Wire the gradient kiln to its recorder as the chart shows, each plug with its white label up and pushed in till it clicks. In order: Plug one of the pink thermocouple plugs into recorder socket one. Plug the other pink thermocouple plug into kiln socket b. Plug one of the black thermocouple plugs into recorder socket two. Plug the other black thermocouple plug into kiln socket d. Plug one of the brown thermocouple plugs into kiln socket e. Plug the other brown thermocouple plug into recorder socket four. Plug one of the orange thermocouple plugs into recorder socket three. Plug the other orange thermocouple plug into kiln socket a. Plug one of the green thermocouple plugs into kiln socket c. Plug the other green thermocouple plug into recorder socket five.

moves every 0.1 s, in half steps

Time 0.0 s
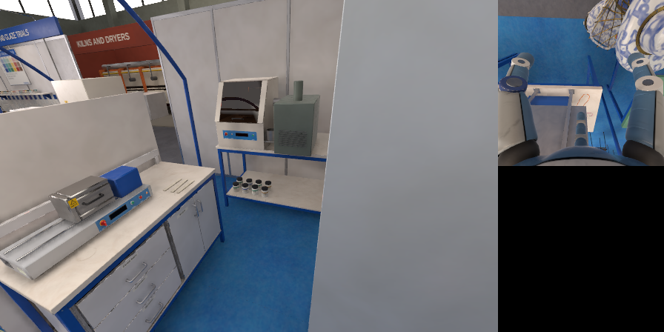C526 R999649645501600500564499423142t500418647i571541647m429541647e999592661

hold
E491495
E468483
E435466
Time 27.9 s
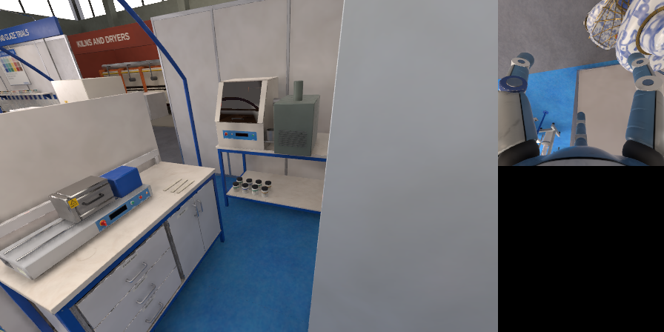C526 R239649999501600500547499412142t500418647i571541647m429541647e323592999

B550441498
B551440498
B550441498
B550440498
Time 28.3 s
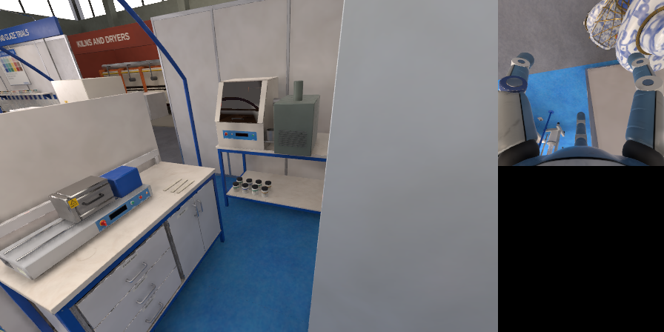C526 R209649999501600500546499411142t500418647i571541647m429541647e293592999

B549441498
B549441499
B549442499
B548442498
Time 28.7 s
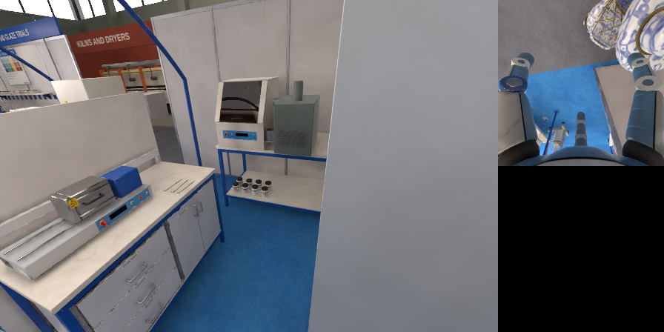C526 R182649999501600500546499411142t500418647i571541647m429541647e263592999

B547443498
B546445498
B546446498
B544448498
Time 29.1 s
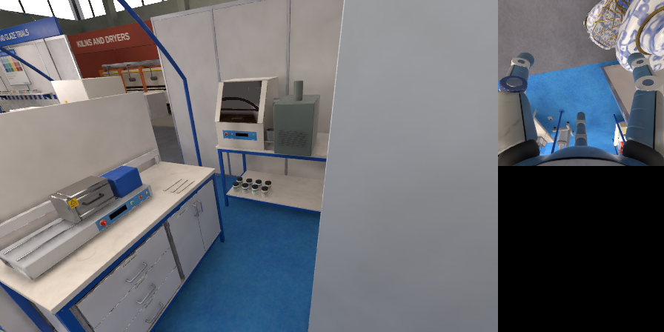C526 R150649999501600500546499411142t500418647i571541647m429541647e234592999

B543449498
B541451499
B539453499
B538455498
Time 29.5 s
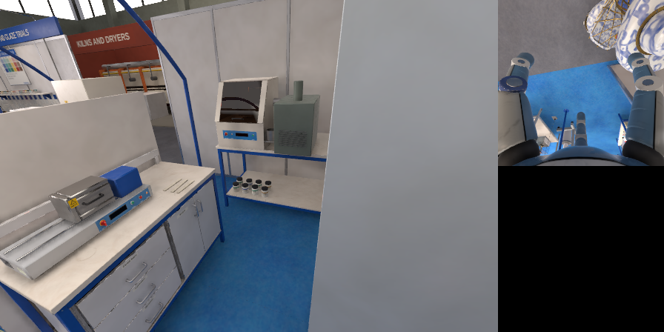C526 R126649999501600500545499411142t500418647i571541647m429541647e209592999

B536457498
B534460499
B532462499
B530465499
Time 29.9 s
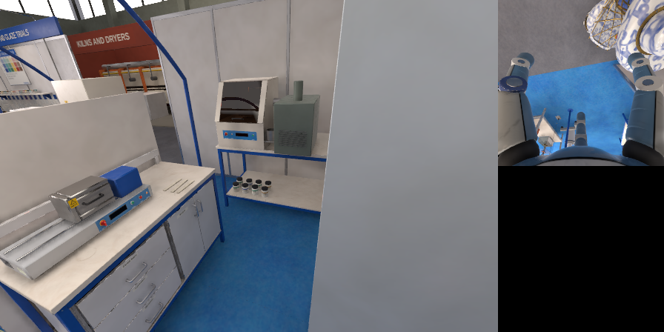C526 R106649999501600500545499411142t500418647i571541647m429541647e188592999

B527467499
B524470499
B522473499
B520477499
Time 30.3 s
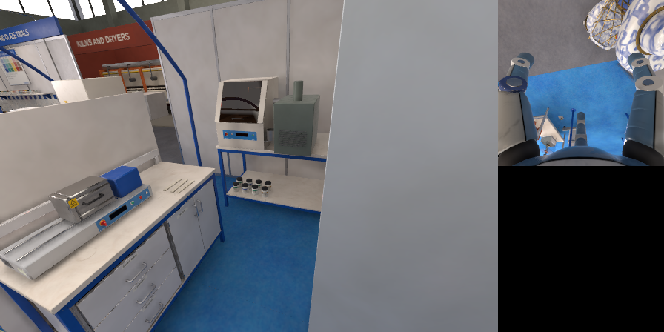C526 R091649999501600500545499410142t500418647i571541647m429541647e173592999

B518480499
B515483500
B512485500
B509489500
